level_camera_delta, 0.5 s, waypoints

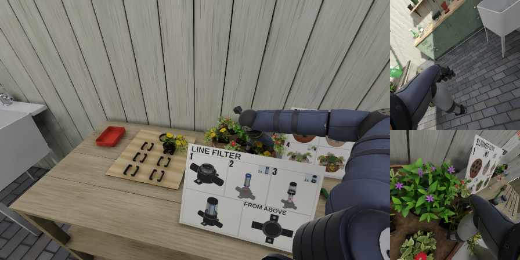R 264 515 527, -8 100 5, 95 6 32, 57, tips 15 9 124, 21 83 125, 4 80 125, -12 79 122, -29 79 109. L -712 292 -159, 1 100 3, 99 -1 -12, 85, tips 15 3 124, 21 -97 125, 4 -97 125, -13 -97 122, -28 -97 106. Base. Head -32 37. Camera 647, 0 61 79, 100 0 0

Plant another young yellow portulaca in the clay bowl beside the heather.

R500509501497500499485t501519498i499491500m500498500r501497499l500500500 L500500500500500500499t500500500i500500500m500500500r500500500l499499500 B500500500
